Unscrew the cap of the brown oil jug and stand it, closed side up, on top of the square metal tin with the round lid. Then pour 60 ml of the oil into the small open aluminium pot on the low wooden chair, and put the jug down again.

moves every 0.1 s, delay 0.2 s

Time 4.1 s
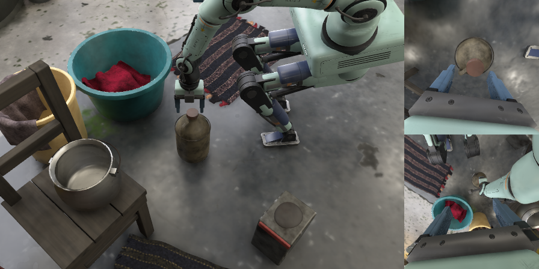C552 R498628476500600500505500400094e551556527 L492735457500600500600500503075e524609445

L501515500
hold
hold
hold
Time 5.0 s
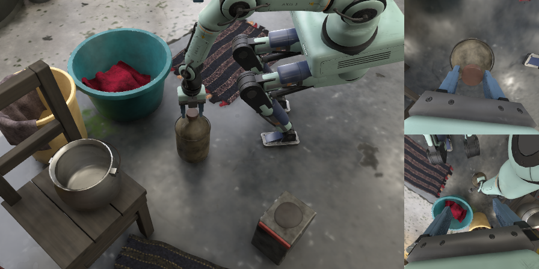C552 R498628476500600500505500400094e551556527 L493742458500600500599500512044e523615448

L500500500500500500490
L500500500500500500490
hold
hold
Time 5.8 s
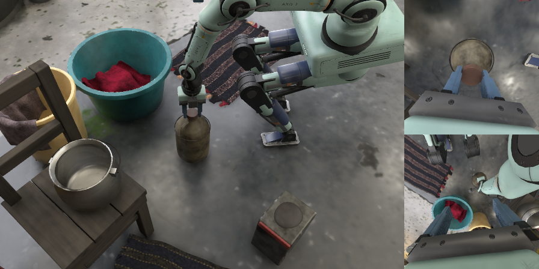C552 R498628476500600500505500400094e551556527 L493742458500600500599500512044e523615448

L500500501500560500500e502504481
L500500500500564500500
L501500499500565500500
L501500500500565499500
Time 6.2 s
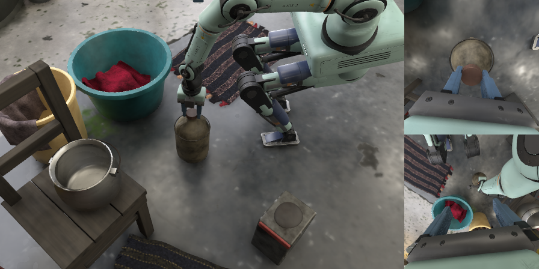C552 R498628476500600500505500400094e551556527 L493742459499600500597501474044e523616446

L499500500500565500500
L500500499499565500500
L500500501500565500500
L500500498499565500500
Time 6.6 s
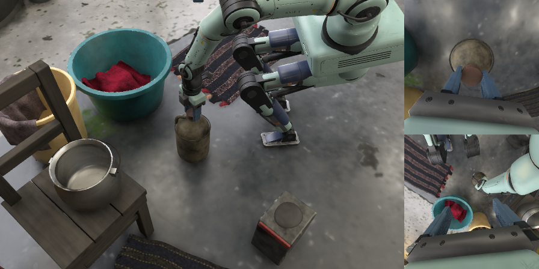C552 R498628476500600500505500400094e551555527 L493742458499600500544501410044e524618438

L500500499500566500500
L500500500500566500500e504508485
L500500499500566500500
L500500500500566500500
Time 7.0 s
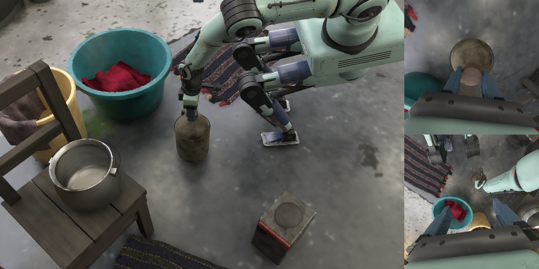C552 R498628476500600500505500400094e551555527 L493742458500600501479501402044e525620434

L500500500500566500500
L500500501500566500500
L500500500500565500500
L499500500500565501500e503506491
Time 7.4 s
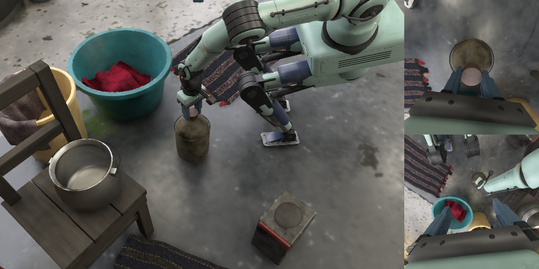C552 R498628476500600500505500400094e551555527 L493742458500600500412500453044e527623430

L500500500500566500500
L500500500500566500500
L499500500500566500500
L500500500500566500500
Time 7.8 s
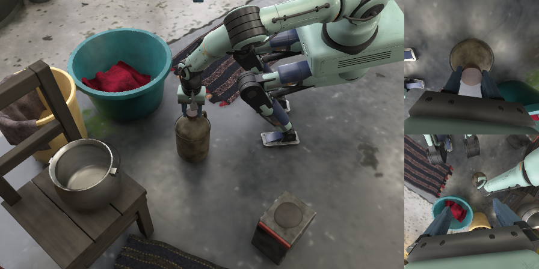C552 R498628476500600500505500400094e551556527 L493742458501600500404501526044e528625427

L501500500500566500500
L500500500500566500500e503504494
L500500500500566500500
L500500500500566500500
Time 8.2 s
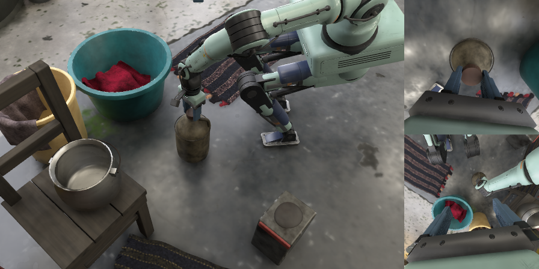C552 R498628476500600500505500400094e551556527 L493742458500600500441500580044e528626426

L499500499500566500500
L500500500500563500500e502503496
L500500500500545500500
L500500501500524500500
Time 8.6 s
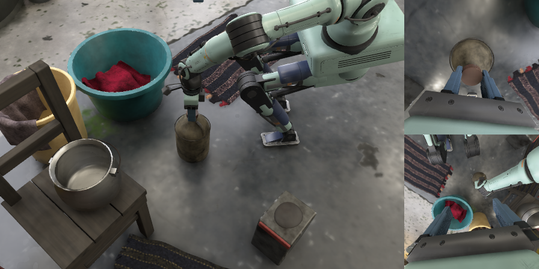C552 R498628476500600500505500400094e551555527 L493742458500600500522500597044e529627424

hold
hold
hold
hold
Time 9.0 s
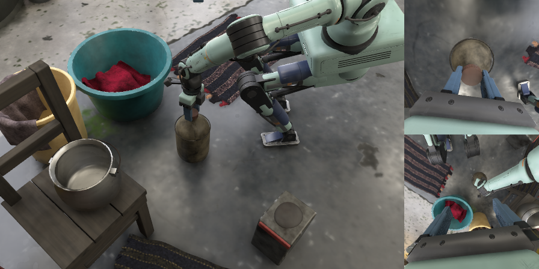C552 R498628476500600500505500400094e551555527 L493742458500600499550500586044e529628424

L501501500
L502504500
L503507499
L504510499
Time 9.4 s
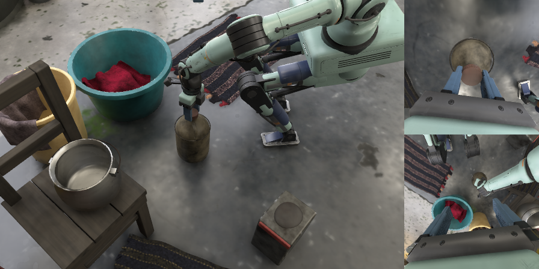C552 R498628476500600500505500400094e551555527 L493742458500600499550500586044e529628424

L504513499
L504515499
hold
hold
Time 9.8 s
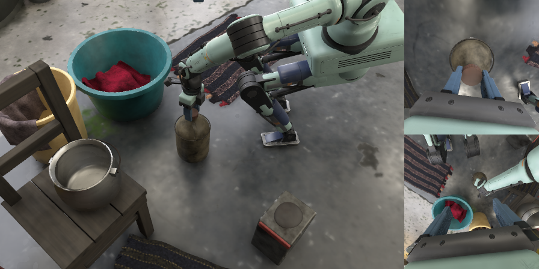C552 R498628476500600500505500400094e551555527 L493742458500600499550500586044e529628424

hold
hold
L504516499
L504516499500499500500
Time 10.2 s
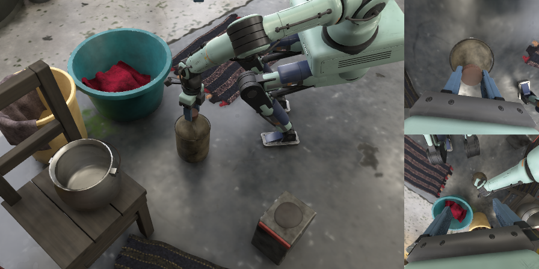C552 R498628476500600500505500400094e551555527 L493742458500600499550501586044e529628424

L505516499500496500500
L505516499500493500500
L505516499500490500500
L505516499500488500500
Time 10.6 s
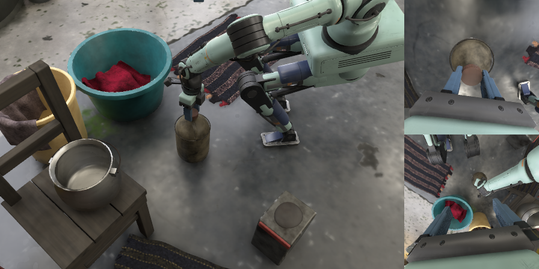C552 R498628476500600500505500400094e551555527 L493742458500600499549501587044e529628424

L505517499500486500500
L505517499500485500500
L505517499501483500500
L505516499501482500500
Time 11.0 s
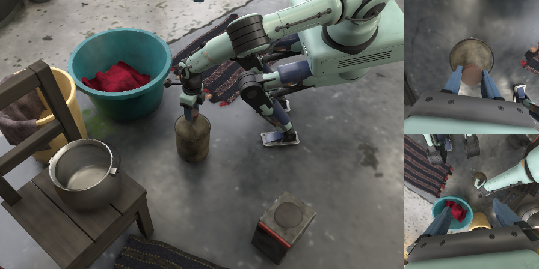C552 R498628476500600500505500400094e551555527 L493742458500600499541501591044e529627424

L505516499501482500500
L505516499500482499500
L505517499500482499500
L505517499501482500500
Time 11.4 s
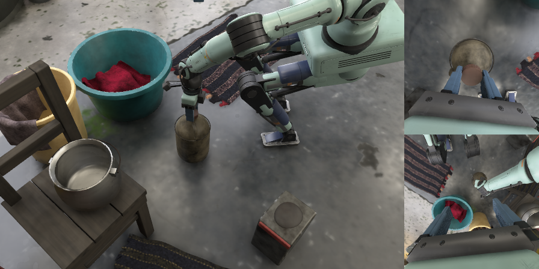C552 R498628476500600500505500400094e551555527 L493742458500600499525501597044e529627425

L505516499501483500500
L505516499500483500500
L505516499500483500500
L505517499500483500500
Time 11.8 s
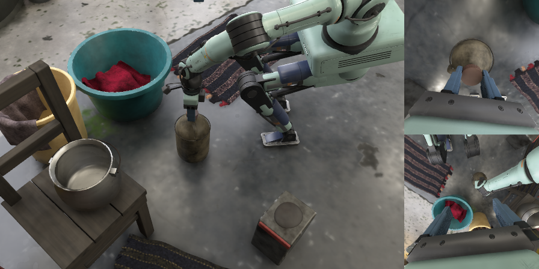C552 R498628476500600500505500400094e551555527 L493742458500600499504501600044e529626425

L505517499501483500500
L505517499501485500500
hold
hold
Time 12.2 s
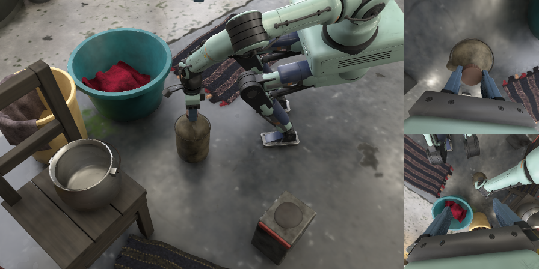C552 R498628476500600500505500400094e551555527 L493742458500600499485501599044e528626426

hold
hold
L504514499500495500500
L503511499500487500500
L503509499501474500500
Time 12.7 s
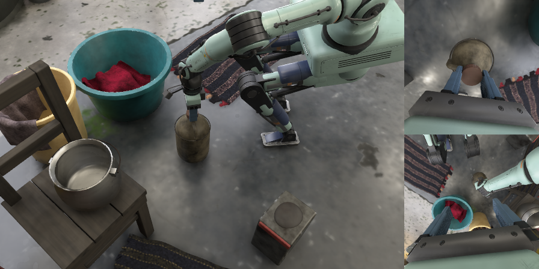C552 R498628476500600500505500400094e551555527 L493742458500600499482501598044e528626426

L503507499501460500500
L503507499501448500500
L503506499501442500500
L503507499501440500500
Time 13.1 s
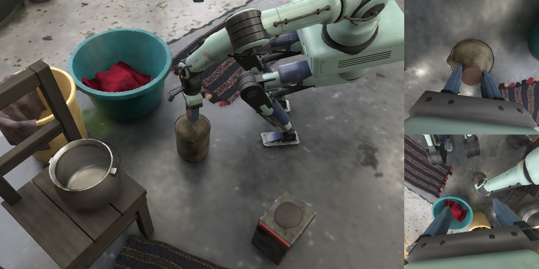C552 R498628476500600500505500400094e551555527 L493742458500600499452501588044e528625427

L503507500501440500500
L503507500501440500500
L503507500501440501500
L503507500500440501500
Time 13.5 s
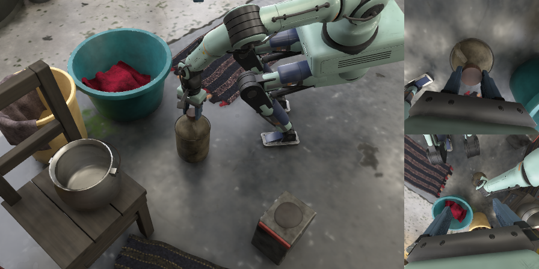C552 R498628476500600500505500400094e551555527 L493742458501600500408501538044e527623429

L502507500500440501500
L502507500500440501500
L502506499500440501500
L502506500500439501500
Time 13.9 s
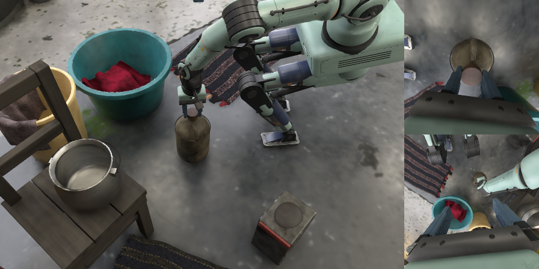C552 R498628476500600500505500400094e551555527 L493742458501600500402501479044e526621432

L502507499500439501500
L502507499500439501500
L502507499499440500500
L502506499499440500500
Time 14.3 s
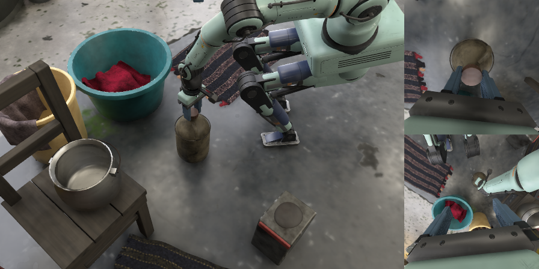C552 R498628476500600500505500400094e551555527 L493741458501600501438501422044e525619435

L502506499499440500500
L502507499499440500500
L502506499499440500500
L502506499499440500500
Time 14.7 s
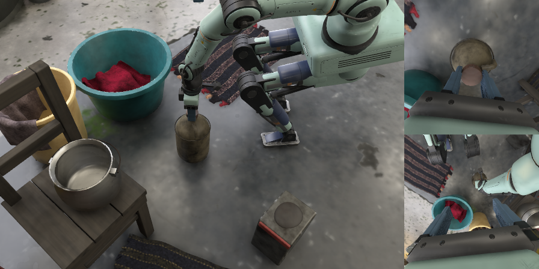C552 R498628476500600500505500400094e551555527 L493741458500600501502501400044e524617440

L502507499499440500500
L502506499499439499500
L502506499499439499500
L502506499499440499500
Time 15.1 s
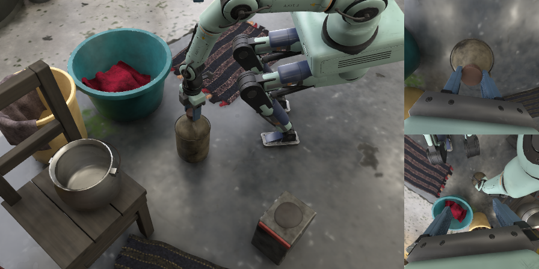C552 R498628476500600500505500400094e551555527 L493741458499600501571502430044e523614448

L502507499499440499500
L502507498500440499500
L502506498500445499500
L503506498500462499500e499507504
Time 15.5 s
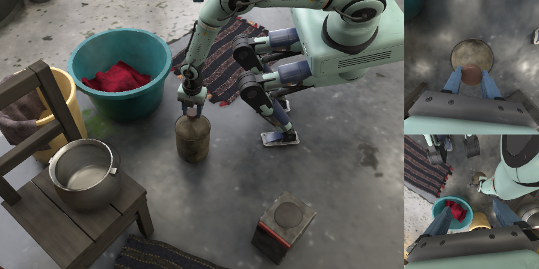C552 R498628476500600500505500400094e551555527 L493741458499600500600501491044e523614454

L503506499500469499500
L503506499500473499500
L503506499500477498500e500505498
L503506499500472499500
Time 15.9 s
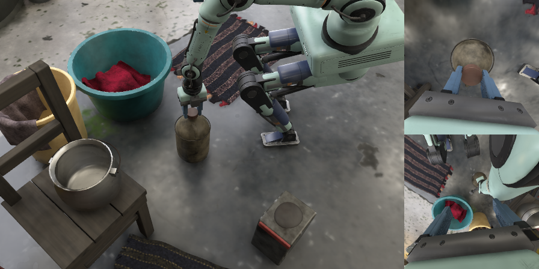C552 R498628476500600500505500400094e551555527 L493741458498600500594502533044e523614455

L503506499500474499500e499507496
L503506499500477499500
L503506499501485499500
hold
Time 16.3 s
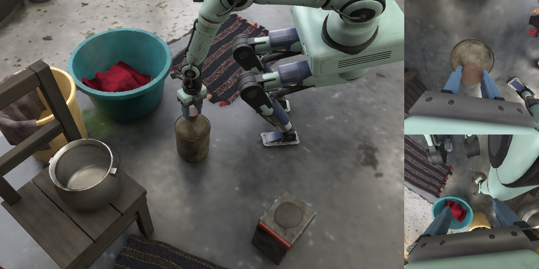C552 R498628476500600500504500400094e551555527 L493741458499600499580502560044e523614456

hold
hold
L500500500500500500500
hold
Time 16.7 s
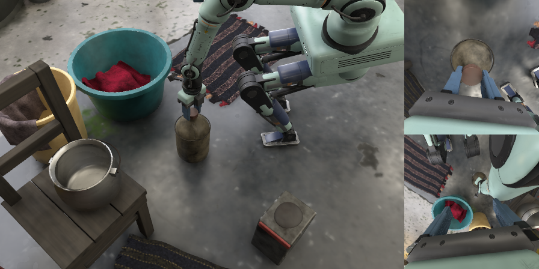C552 R498628476500600500505500400094e551555527 L493741458499600499572501570044e523614455

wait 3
R500500501
R498500509
R496500520
R494500534
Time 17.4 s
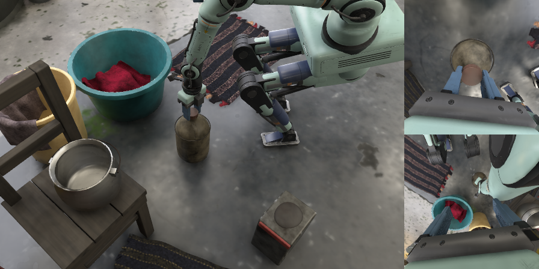C552 R498628476500600500505500400094e551555527 L493741458499600499572501570044e523613455

R493500544
R492500549 L500497500
R492500550 L500495500
R493500542 L500492500
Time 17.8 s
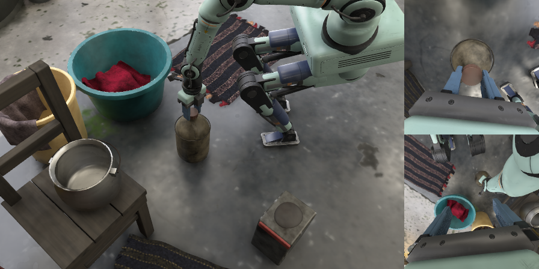C552 R496628487500600500505500400094e552553535 L493741458499600499572501570044e523613455

R494500532 L500492500
R497500518 L500494500
L500497500
hold
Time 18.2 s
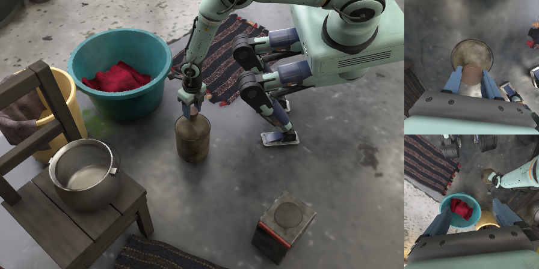C552 R493628500500600500504500400094e554552541 L493739458499600499572501570044e523611455

hold
hold
L501491496
L503482491
L507477478500499500500
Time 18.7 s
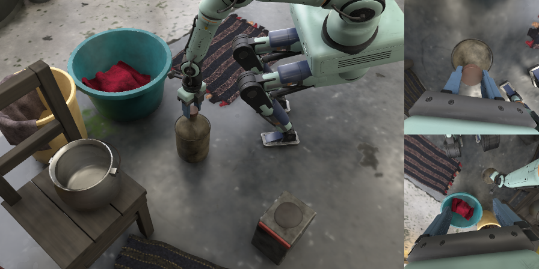C552 R493628502500600500505500400094e554552542 L493738458499600499572501570044e523610455

L512479465500497500500
L518485452500496500500
L523490444500495500500
L527496440500494499500
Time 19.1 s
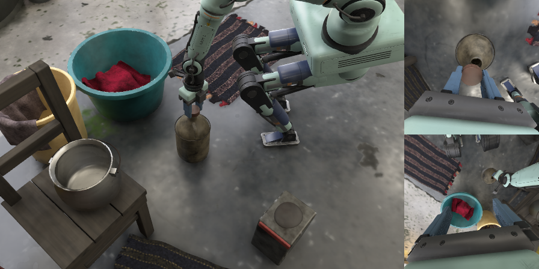C552 R493628502500600500505500400094e554552542 L496731450498600499570502571044e525602448

L529499439500494499500
L530502439500494500500
L532503440500494500500
L534504441500493500500
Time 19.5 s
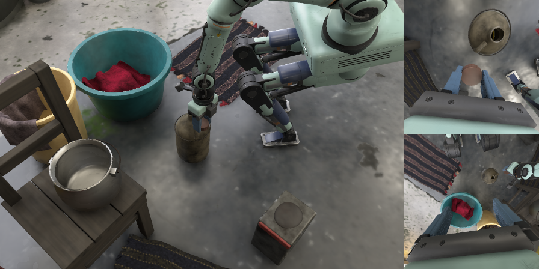C552 R493628502500600500505500400094e554552542 L503730433499600499566501575044e527600436

L536504442500493500500
L537504444500493500500
L538504444500493500500
L540504446500493500500
